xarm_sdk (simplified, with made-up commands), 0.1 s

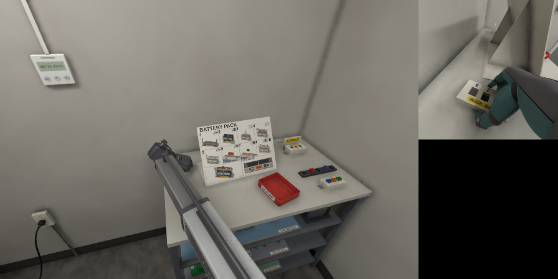R 819 105 16, 41 -8 -91, -18 -98 1, 38, tips 15 8 122, 15 86 123, 7 36 87, -9 31 79, -18 32 70. Base. Camera 41 151 678, 82 -20 -54, -23 -97 0
arm.set_servo_cartesian([818.6, 104.8, 15.7, 179.6, -24.8, -10.3])
arm.set_gripper_position(348)
arm.move_thumb(15.1, 8.1, 122.0)
arm.move_index(15.2, 86.4, 122.6)
arm.move_middle(6.5, 36.1, 86.8)
arm.move_ring(-8.8, 31.3, 78.6)
arm.move_little(-18.4, 32.3, 70.1)
base.move(0.0, 0.0, 0.0)

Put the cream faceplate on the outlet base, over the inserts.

arm.set_servo_cartesian([818.6, 104.8, 16.1, 179.6, -24.8, -10.3])
arm.set_gripper_position(318)
arm.move_thumb(14.9, 8.7, 122.0)
arm.move_index(15.1, 82.2, 122.6)
arm.move_middle(6.5, 36.1, 86.9)
arm.move_ring(-9.1, 31.6, 77.3)
arm.move_little(-18.1, 32.2, 70.0)
base.move(0.0, 0.1, 0.0)
